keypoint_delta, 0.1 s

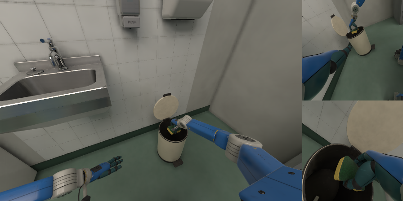R 190 723 582, 0 100 0, -23 0 97, 43, tips 16 17 124, 21 72 125, 4 76 126. L -213 645 205, 15 98 -8, -45 0 -89, 28, tips 55 -104 75, 26 -141 101, 4 -153 102. Base. Head -8 36. Camera 1082, 0 59 81, 100 0 0

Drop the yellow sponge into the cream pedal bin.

R500503500503501487497501514t499491501i500514501m500511500 L500500500502500504498500496t500500500i501497496m500500500 B500500500
